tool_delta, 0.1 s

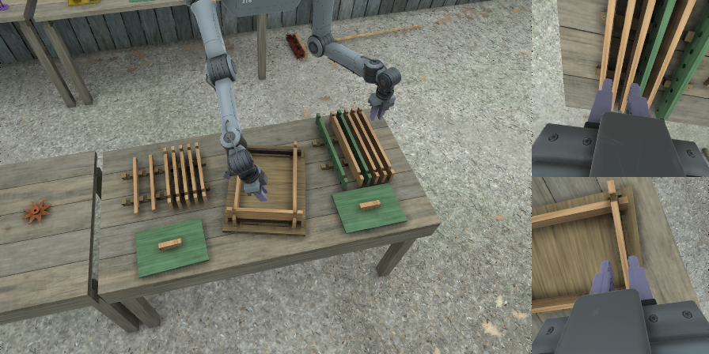R -7 1158 728, 35 94 -2, -5 0 -100, 24. L 481 1171 1138, 0 100 0, -98 0 -22, 24. Base. Camera 1390, 0 82 57, 100 0 0

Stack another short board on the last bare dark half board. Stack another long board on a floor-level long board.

R487494498499498505500 L500500513
